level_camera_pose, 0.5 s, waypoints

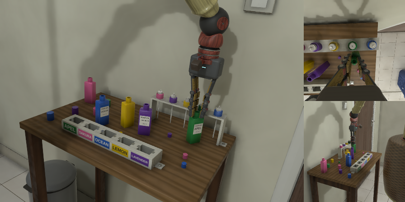R 179 316 728, 0 100 0, 86 0 -52, 18. Base. Camera 433, 3 38 93, 100 -9 0
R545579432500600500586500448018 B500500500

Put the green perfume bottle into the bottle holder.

R541578426500600500586500448013
